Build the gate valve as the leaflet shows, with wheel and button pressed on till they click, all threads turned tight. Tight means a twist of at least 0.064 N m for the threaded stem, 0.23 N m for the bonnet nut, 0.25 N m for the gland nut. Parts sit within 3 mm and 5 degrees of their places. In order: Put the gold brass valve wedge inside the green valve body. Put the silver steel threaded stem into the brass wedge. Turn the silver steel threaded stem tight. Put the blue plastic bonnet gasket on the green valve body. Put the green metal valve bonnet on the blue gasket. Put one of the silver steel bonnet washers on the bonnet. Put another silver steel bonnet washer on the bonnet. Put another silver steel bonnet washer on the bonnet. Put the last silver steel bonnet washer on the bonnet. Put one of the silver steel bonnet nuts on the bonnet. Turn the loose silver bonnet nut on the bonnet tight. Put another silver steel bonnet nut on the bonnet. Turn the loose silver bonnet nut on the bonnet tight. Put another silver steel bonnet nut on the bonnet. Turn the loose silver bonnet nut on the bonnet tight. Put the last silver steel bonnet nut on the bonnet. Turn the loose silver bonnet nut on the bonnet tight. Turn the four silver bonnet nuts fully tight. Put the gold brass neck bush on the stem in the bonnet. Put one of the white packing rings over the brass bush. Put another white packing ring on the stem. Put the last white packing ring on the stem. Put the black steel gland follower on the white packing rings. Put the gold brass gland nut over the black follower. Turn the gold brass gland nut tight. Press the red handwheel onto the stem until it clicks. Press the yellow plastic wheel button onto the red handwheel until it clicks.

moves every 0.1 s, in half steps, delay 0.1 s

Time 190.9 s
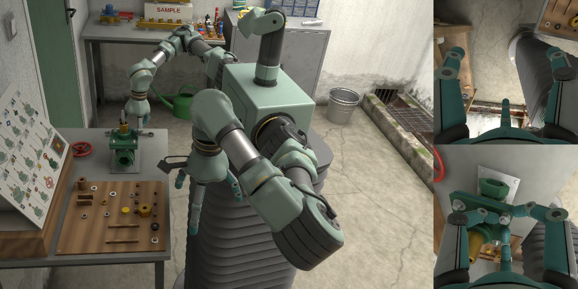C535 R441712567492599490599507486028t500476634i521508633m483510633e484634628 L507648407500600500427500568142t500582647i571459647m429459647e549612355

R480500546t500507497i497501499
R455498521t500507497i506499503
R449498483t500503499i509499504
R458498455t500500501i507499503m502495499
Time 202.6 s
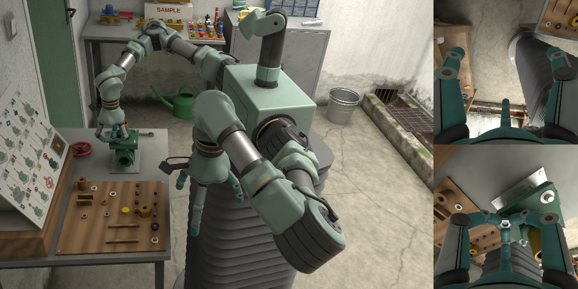C535 R422710548500600500583500555016t500484632i514507632m486507632e456625605 L507648407500600500427500568142t500582647i571459647m429459647e549612355

hold
hold
R502496499500498500500
R500498500505488497500
R500500500508476493500
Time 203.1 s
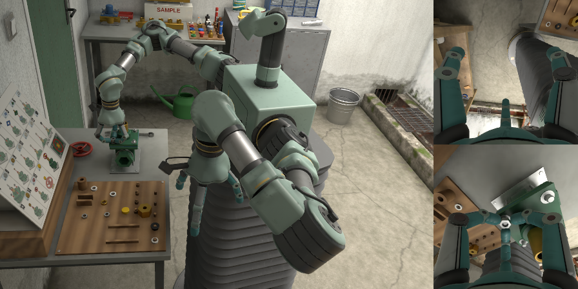C535 R422711548500600500583500556020t500482632i516508632m484509632e456625604 L507648407500600500427500568142t500582647i571459647m429459647e549612355

R500502500509468492500i501501500
R500500500508466491500t500499500m499501500
R502500499508466491500
R496498498508468491500t500499501m499501501
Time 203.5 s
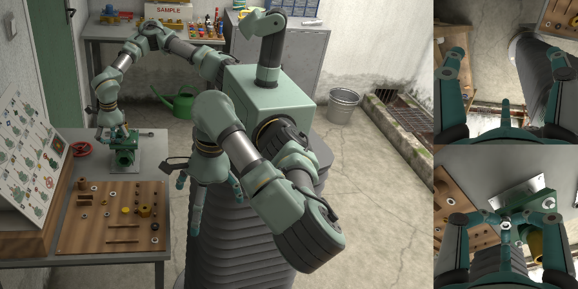C535 R422711548504600505573494568021t500482632i516509632m484509632e453624601 L507648407500600500427500568142t500582647i571459647m429459647e549612355

R479498491505478493500
R468496484
R491498473
R525498472
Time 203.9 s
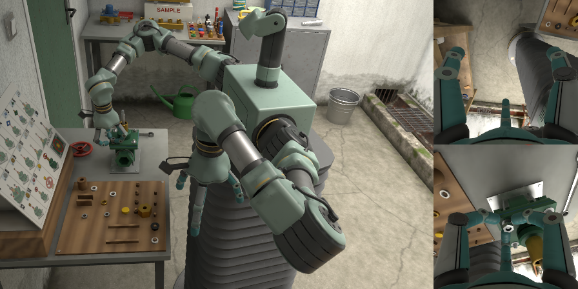C535 R420711547508599510561487578025t500481633i517509632m480512634e449623595 L508648407500600500427500568142t500582647i571459647m429459647e549612355

R552498494m504498498
R557498523m501499499
R538498552i497502500e531514551
R514500561i492508500e531514547
